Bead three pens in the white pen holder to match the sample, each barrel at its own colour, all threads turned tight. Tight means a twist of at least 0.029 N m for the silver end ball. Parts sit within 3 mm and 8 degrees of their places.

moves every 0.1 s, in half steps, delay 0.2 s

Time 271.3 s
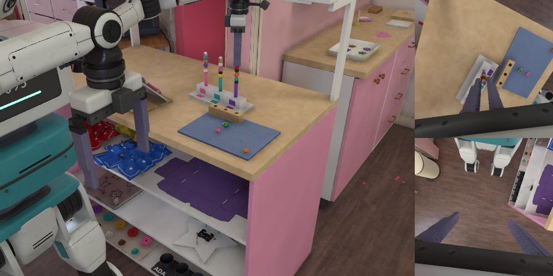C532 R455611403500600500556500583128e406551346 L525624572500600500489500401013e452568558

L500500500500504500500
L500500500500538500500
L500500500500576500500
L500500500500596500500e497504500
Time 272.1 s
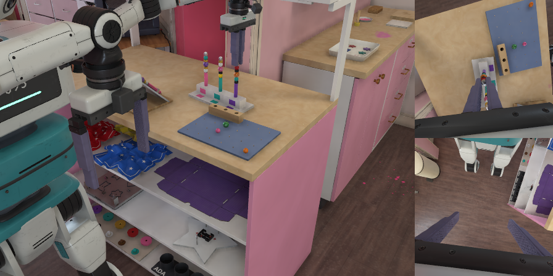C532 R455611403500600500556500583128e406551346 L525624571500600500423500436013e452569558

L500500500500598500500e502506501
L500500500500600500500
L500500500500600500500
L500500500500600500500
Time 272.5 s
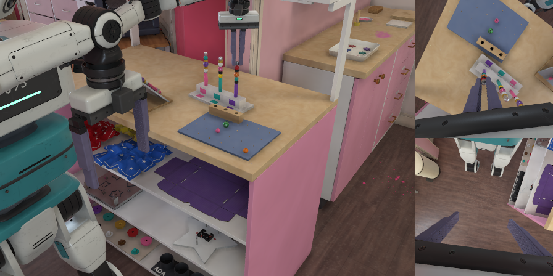C532 R455611403500600500556500583128e406551346 L525624572500600500400500506012e452569558

L500500500500600500500
L500500500500600500500
L500500500500594500500
L500500500500562500500e497504500
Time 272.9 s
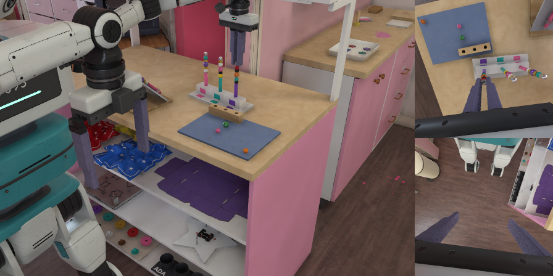C532 R455611403500600500556500583128e406551346 L525624571499600500432500573012e452569558

hold
L502500501500504500500
hold
hold
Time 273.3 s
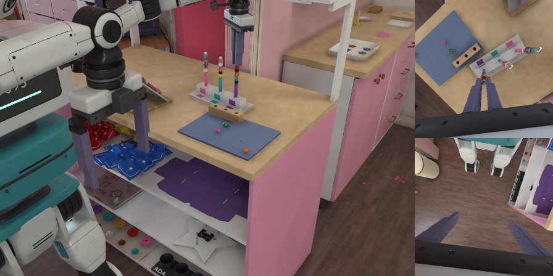C532 R455611403500600500556500583128e406551346 L525624572500600500463500593012e452569558

L500500500501500498510
L500500500501500498509
hold
L500500500
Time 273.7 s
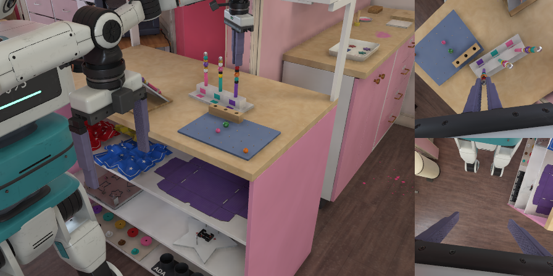C532 R455611403500600500556500583128e406551346 L525624572500600500463500593012e452569558

hold
hold
L500500500500496500500
L500500500500462500500
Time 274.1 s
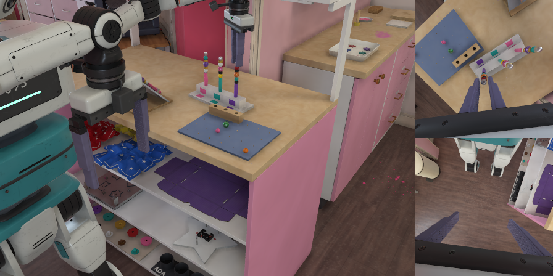C532 R455611403500600500556500583128e406551346 L525624572500600500463500593021e452569558

L500500500500422500500
L500500500500404500500
L500500500500400500500e500504500
L500500500498400499500
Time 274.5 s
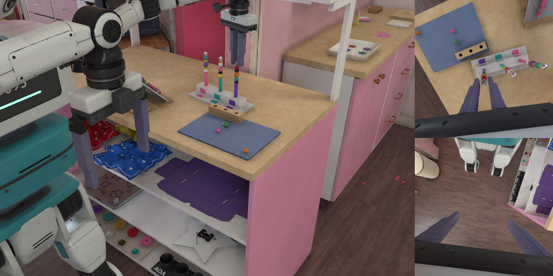C532 R455611403500600500556500583128e406551346 L525624572500600500431500572021e452569558

L500500500498400499500
L499500502500400500500
L500500500500400500500
L500500500500400500500
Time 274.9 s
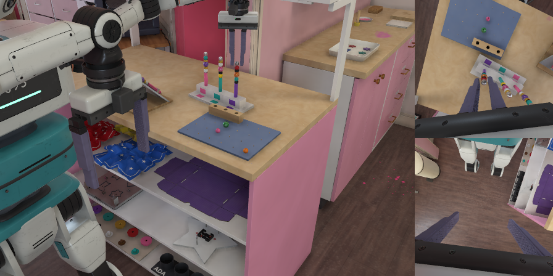C532 R455611403500600500556500583128e406551346 L525624572500600500400500505021e452569558

L500500500500400500500e503504500
L500500500500400500500
L501500498500400500500
L500500500500400500500
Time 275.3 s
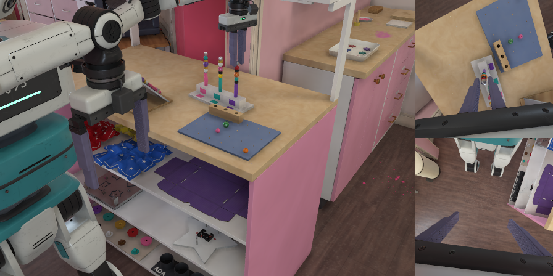C532 R455611403500600500556500583128e406551346 L525624572500600500424500435021e452569558

L500500500500404500500
L500500500500438500500
L500500500500478500500
hold
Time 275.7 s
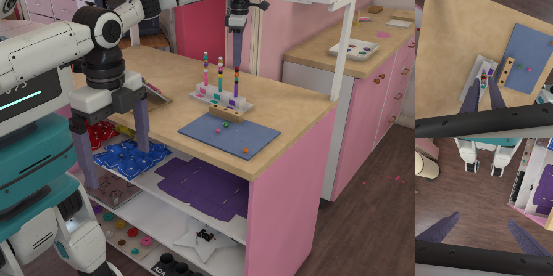C532 R455611403500600500556500583128e406551346 L525624572499600500485500401021e452568558

hold
L500500500500500500488
hold
hold
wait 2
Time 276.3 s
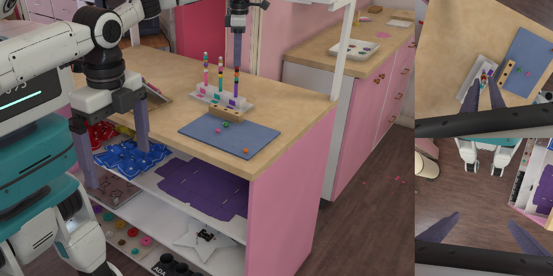C532 R455611403500600500556500583128e406551346 L525624572499600500490500401016e452568558

hold
L500500500500520500496
L500500500500558500500
L500500500500588500500e499508502
L500500500500598500500
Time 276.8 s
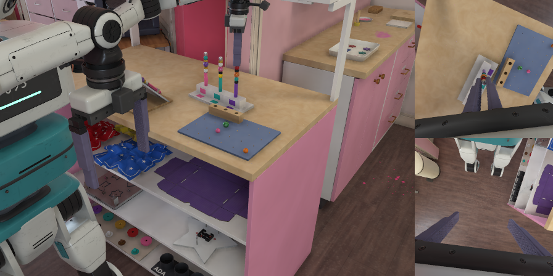C532 R455611403500600500556500583128e406551346 L525624572499600500478500403013e452568558

L500500500500600500500
L500500500500600500500
L502500501500600500500
L502500501500600500500
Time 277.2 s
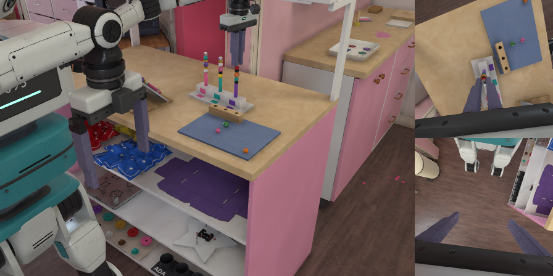C532 R455611403500600500556500583128e406551346 L525624571500600500418500443013e452569558

L500500500500600500500
L500500500500600500500
L500500500500600500500e497504500
L500500500498600499500
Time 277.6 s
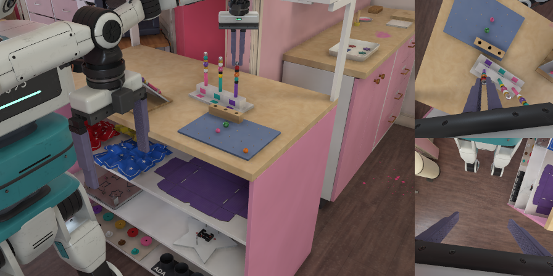C532 R455611403500600500556500583128e406551346 L525624571500600500401500515013e452569558

L500500500500600500500
L502500501500598500500
L500500500500580500500
L500500500500542500500
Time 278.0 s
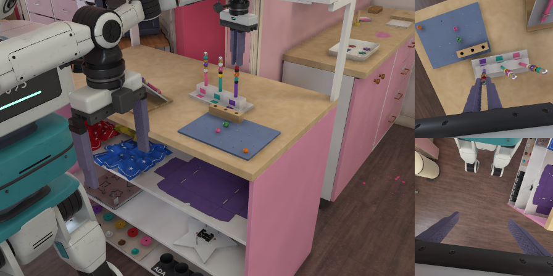C532 R455611403500600500556500583128e406551346 L525624572500600500439500579013e452569558

hold
hold
L500500500501500498510
L500500500501500498508
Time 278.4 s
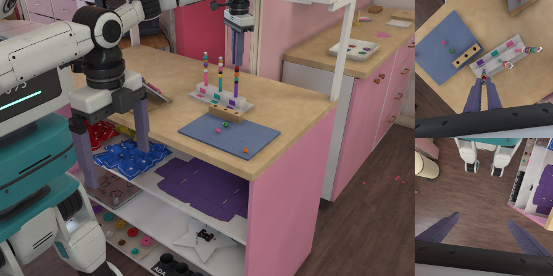C532 R455611403500600500556500583128e406551346 L525624572500600500463500593013e452569558

hold
hold
hold
hold
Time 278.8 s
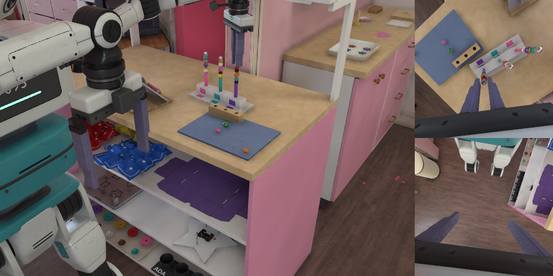C532 R455611403500600500556500583128e406551346 L525624572500600500463500593022e452569558

L500500500500496500500
L500500500500462500500
L500500500500422500500e504510501
L500500500500404500500
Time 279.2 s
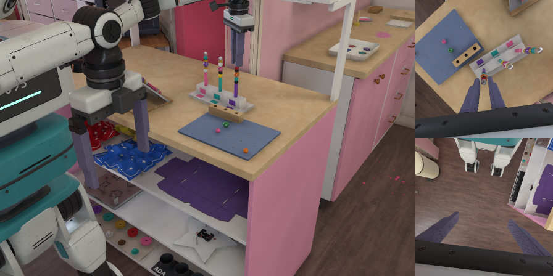C532 R455611403500600500556500583128e406551346 L525624572500600500458500591021e452569558

L500500500500400500500
L500500500500400500500
L500500500498400499500
L500500500498400499500
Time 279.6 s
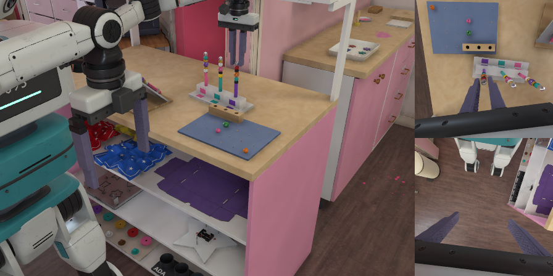C532 R455611403500600500556500583128e406551346 L525624572500600501409500541021e452570558

L500500500500400500500
L500500500500400500500
L500500500500400500500
L500500500500402500500
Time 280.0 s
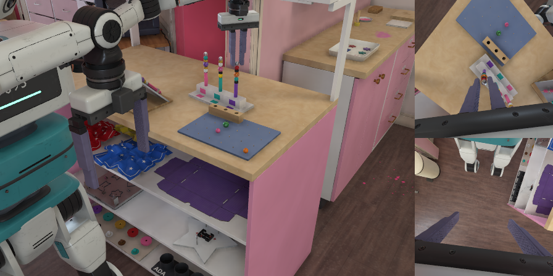C532 R455611403500600500556500583128e406551346 L525624571500600500406500467021e452569558

L500500500500402500500e500502500
L500500500500400500500
L500500500500404500500
L500500500500438500500
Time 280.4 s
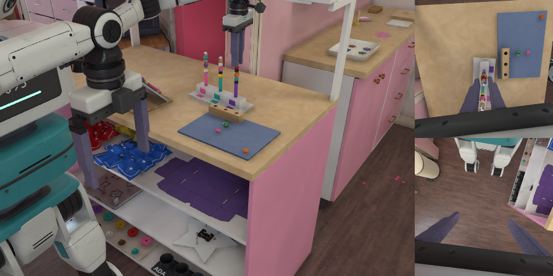C532 R455611403500600500556500583128e406551346 L525624572500600500454500411021e452568558

hold
L502500501500496500500
hold
hold
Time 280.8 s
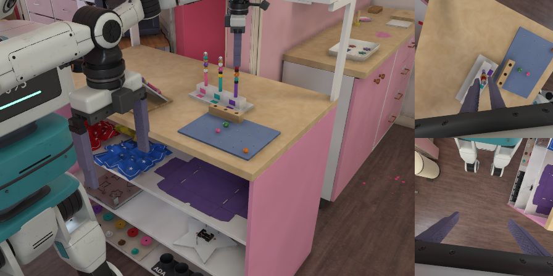C532 R455611403500600500556500583128e406551346 L525624572500600500489500401021e452568558

L498500499500502500488
hold
hold
hold
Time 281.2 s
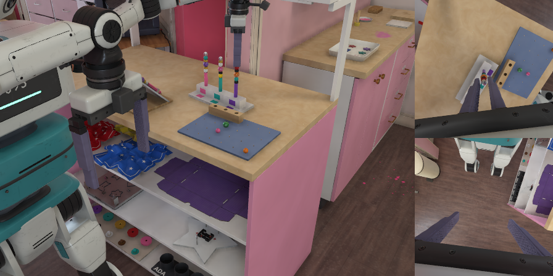C532 R455611403500600500556500583128e406551346 L525624572500600500489500401021e452568558

hold
hold
L502500501500504500500
L502500501500538500500
L500500500501576498500e498504503
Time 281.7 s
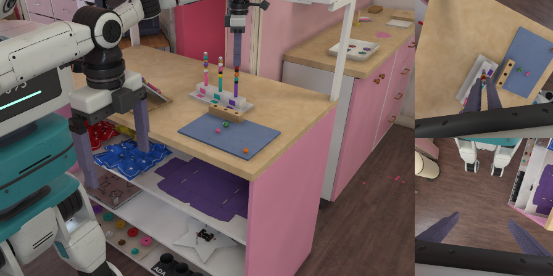C532 R455611403500600500556500583128e406551346 L525624572500600500489500401012e452568558

L500500500501596498500
L500500500500600500500
L500500500500600500500
L500500500500600500500
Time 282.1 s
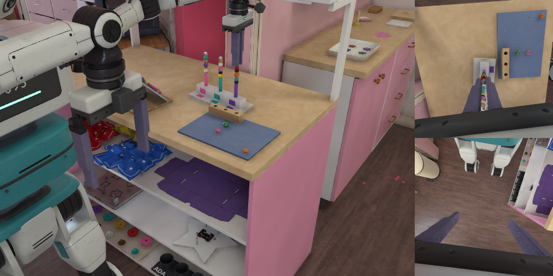C532 R455611403500600500556500583128e406551346 L525624572500600500437500423012e452569558

L500500500500598500500
L500500500500598500500
L500500500500600500500
L500500500500600500500e504510501
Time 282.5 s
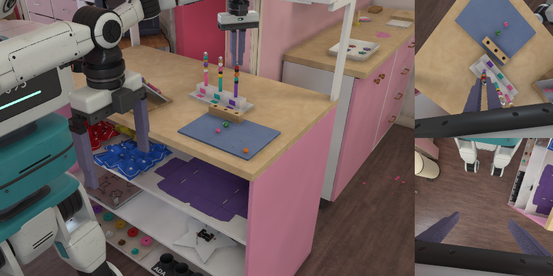C532 R455611403500600500556500583128e406551346 L525624572500600500401500487012e452568558

L500500500500600500500
L500500500500600500500
L500500500500600500500
L502500501500596500500
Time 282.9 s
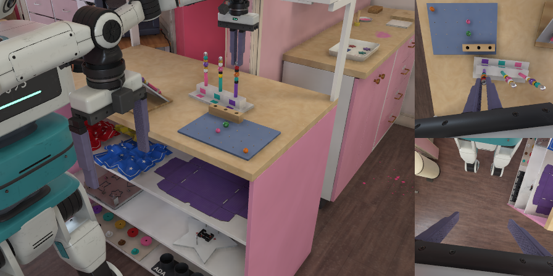C532 R455611403500600500556500583128e406551346 L525624572500600500419500559012e452570558

L502500501501562498500
L500500500501522498500
hold
hold
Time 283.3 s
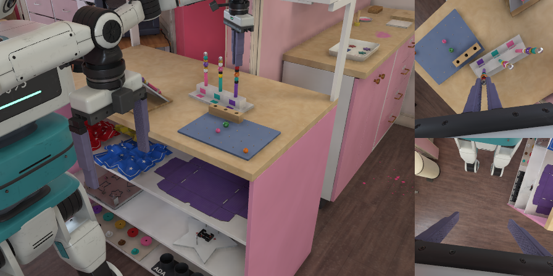C532 R455611403500600500556500583128e406551346 L525624572500600500463500593012e452569558

L500500500500500500510
L500500500500500500509
hold
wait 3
L500500500500496500500
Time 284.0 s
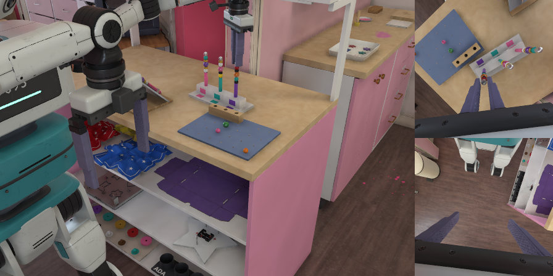C532 R455611403500600500556500583128e406551346 L525624572500600500463500593021e452569558

L500500500500462500500
L500500500500424500500
L500500500500404500500
L500500500500400500500e503504500
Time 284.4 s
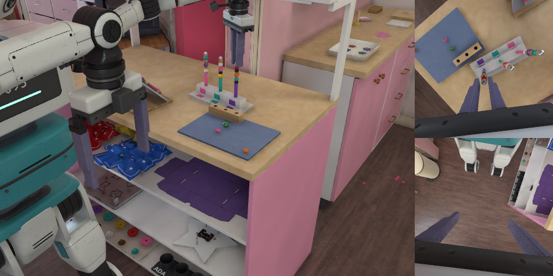C532 R455611403500600500556500583128e406551346 L525624572500600500452500588021e452569558

L501500498500400500500
L501500498500402500500
L500500500500402500500
L499500502498400499500
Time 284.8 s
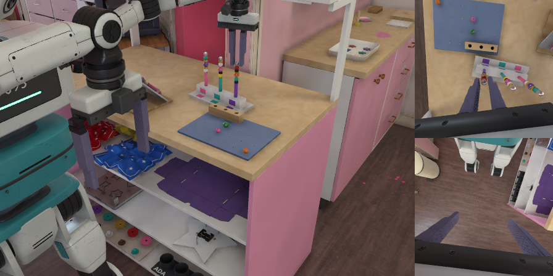C532 R455611403500600500556500583128e406551346 L525624572500600500405500532021e452569558

L500500500498400499500
L500500500500400500500e502506501
L500500500500400500500
L500500500500400500500
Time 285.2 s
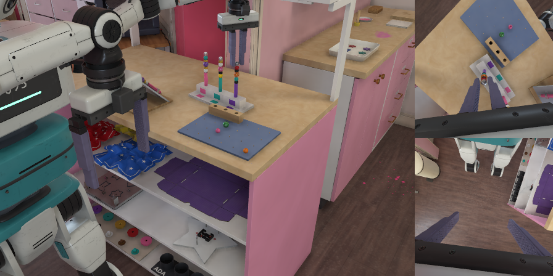C532 R455611403500600500556500583128e406551346 L525624572500600500409500459021e452568558

L499500502500400500500
L500500500500406500500
L500500500500440500500
L501500498500478500500
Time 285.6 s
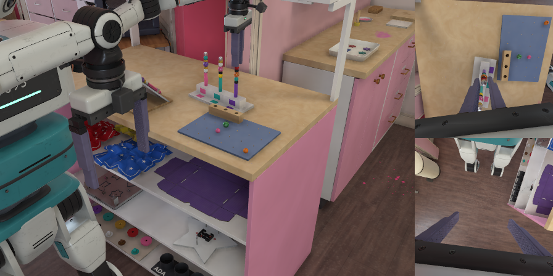C532 R455611403500600500556500583128e406551346 L525624572500600500462500407021e452568558

L500500500500496500500
L500500500
L500500500500500500488
hold
hold
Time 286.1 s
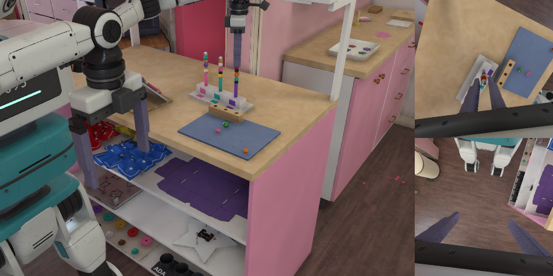C532 R455611403500600500556500583128e406551346 L525624572500600500489500401021e452568558

hold
hold
hold
L500500500500506500500
L500500500500538500496
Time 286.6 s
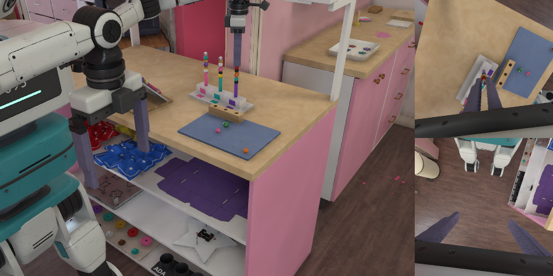C532 R455611403500600500556500583128e406551346 L525624572500600500489500401013e452568558

L500500500500576500500
L500500500500596500500
L500500500500600500500e500504500
L502500501500600500500
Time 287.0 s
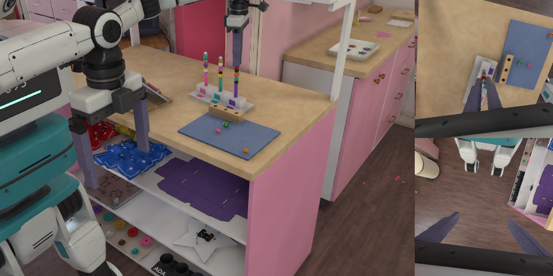C532 R455611403500600500556500583128e406551346 L525624571500600500460500408013e452568558

L502500501500598500500
L500500500500598500500
L500500500500600500500
L500500500500600500500e502506501
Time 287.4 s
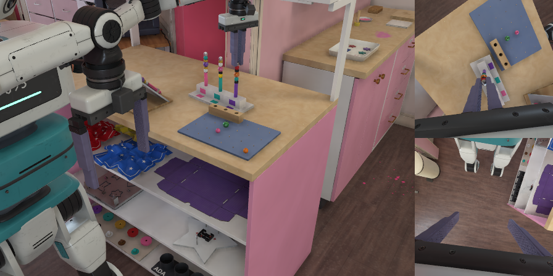C532 R455611403500600500556500583128e406551346 L525624572500600500408500460013e452569558

L500500500500600500500
L500500500500600500500
L500500500500600500500
L502500501500600500500
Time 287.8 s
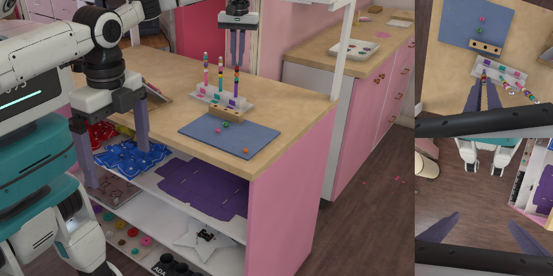C532 R455611403500600500556500583128e406551346 L525624572500600500406500534013e452569558

L502500501500594500500
L500500500500562500500
hold
hold
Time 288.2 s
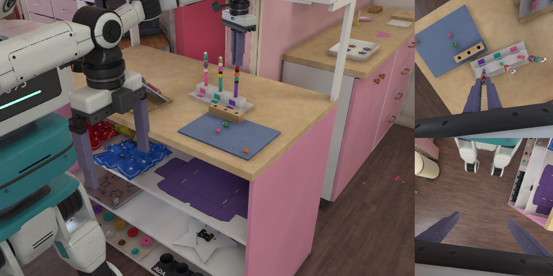C532 R455611403500600500556500583128e406551346 L525624572499600500454500589013e453569558

hold
L500500500500500500510
L500500500500500500508
hold
hold
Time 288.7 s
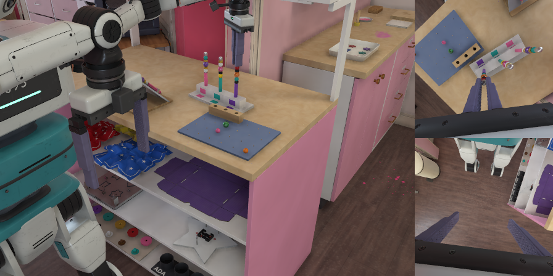C532 R455611403500600500556500583128e406551346 L525624572499600500463500593013e453569558

L500500500500482500500
L500500500501444498500e500506503
L500500500501416498500
L500500500500406500500
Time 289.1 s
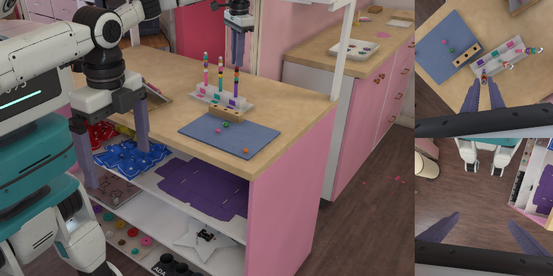C532 R455611403500600500556500583128e406551346 L525624572499600500458500591021e453569558

L500500500500406500500
L500500500498406499500
L500500500498404499500
L500500500500404500500
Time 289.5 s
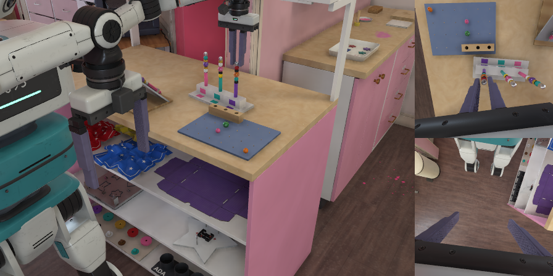C532 R455611403500600500556500583128e406551346 L525624572500600500411500545021e452569558

L500500500500406500500
L500498500500406500500
L500500500500404500500e500504500
L500500500500404500500
